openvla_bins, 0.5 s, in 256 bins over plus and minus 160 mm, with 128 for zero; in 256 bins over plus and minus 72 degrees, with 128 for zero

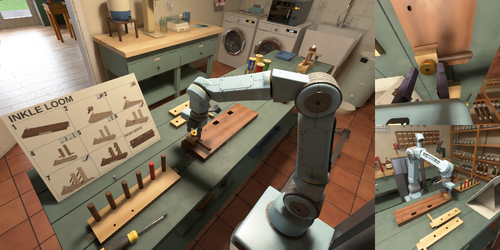R 42 36 763, -3 77 64, 75 44 -50, 40. Camera 601, 5 -76 -65

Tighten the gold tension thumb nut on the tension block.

130 121 137 131 63 73 143
